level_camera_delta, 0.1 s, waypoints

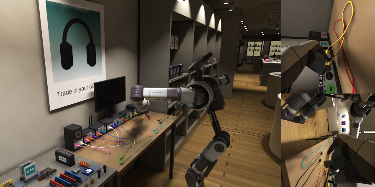R 422 697 2187, -75 66 -8, 0 -12 -99, 16, tips 21 33 153, 23 84 155, 9 54 92. L -47 771 2103, -71 62 33, -33 12 -94, 2, tips 18 -41 153, 24 -72 155, 9 -56 78. Base. Camera 835, 0 24 97, 100 -1 0

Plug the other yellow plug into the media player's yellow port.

R499500500500500500501t500500500i500500500m500500500 L485505522500520500498t504481494i503519493m500501501 B500500500
